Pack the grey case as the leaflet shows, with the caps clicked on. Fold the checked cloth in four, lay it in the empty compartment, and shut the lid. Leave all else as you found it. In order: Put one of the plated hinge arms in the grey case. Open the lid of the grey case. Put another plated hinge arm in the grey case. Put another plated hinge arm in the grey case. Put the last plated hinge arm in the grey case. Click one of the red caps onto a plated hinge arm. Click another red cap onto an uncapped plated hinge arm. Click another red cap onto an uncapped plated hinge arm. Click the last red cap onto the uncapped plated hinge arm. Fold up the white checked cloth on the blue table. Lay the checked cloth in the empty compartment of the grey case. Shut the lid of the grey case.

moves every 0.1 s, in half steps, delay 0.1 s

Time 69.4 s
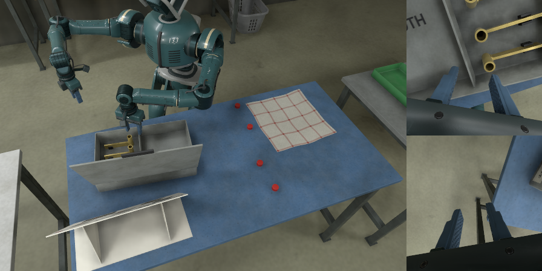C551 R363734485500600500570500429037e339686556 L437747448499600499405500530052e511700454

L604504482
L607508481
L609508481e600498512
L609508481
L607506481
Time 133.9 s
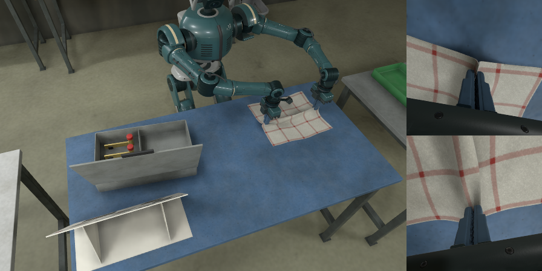C551 R587763480500600500536500407002e512701476 L654764507500600500536500407003e640709580

R500428500 L502426501
R500424500 L500424500
R500426500 L500426500
R499430502 L499432502
R497438508 L497440508
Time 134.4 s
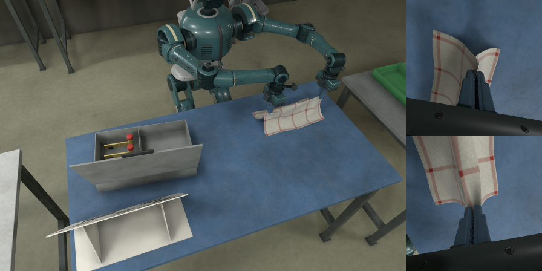C551 R587743481500600500536500407002e512690476 L654743507500600500536500407003e641702579

R491460518 L493462521
R487488531 L488486534
R481512546 L483512547
R478528556 L481530555
R478538556 L480538557
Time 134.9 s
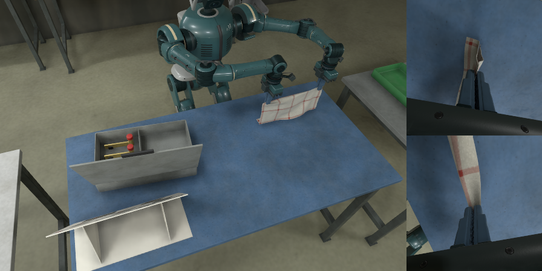C551 R583740491500600499536499407002e509689475 L651741517500600500536500407003e642702590

R479540554 L479540554
R480542550 L480542550
R482542545 L483544547
R485542541 L485544541
R486544540 L487544538
